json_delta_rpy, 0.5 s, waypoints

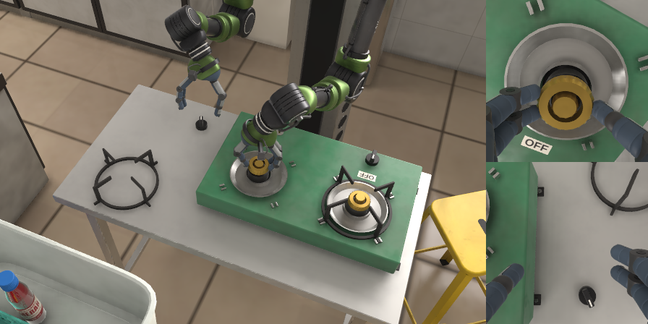R 503 -48 172, 39 16 -91, 38 -93 0, 87, tips 0 -53 145, 12 52 147, -12 52 147. L 530 186 136, 0 3 -100, 61 -80 -2, 49, tips 0 33 145, 12 -34 147, -12 -33 146. Base. Camera 1209 673 1211, -48 -38 -79, -63 77 1

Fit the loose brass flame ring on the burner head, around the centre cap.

{"right": {"position": {"x": -0.1, "y": -0.1, "z": 0.0}, "grip": 0.70, "thumb": {"thumb_x": 0.0, "thumb_y": -0.7, "thumb_z": 0.0}, "index": {"index_x": 0.0, "index_y": 0.8, "index_z": -0.1}, "middle": {"middle_x": 0.0, "middle_y": 0.7, "middle_z": -0.1}}, "left": {"position": {"x": 0.2, "y": -0.2, "z": -10.0}, "grip": 0.27, "thumb": {"thumb_x": 0.0, "thumb_y": -18.2, "thumb_z": -5.0}, "index": {"index_x": 0.0, "index_y": 15.9, "index_z": -3.0}, "middle": {"middle_x": 0.0, "middle_y": 14.9, "middle_z": -3.0}}, "base": {"forward": 0.1, "left": 0.0, "turn_left": 0.0}}
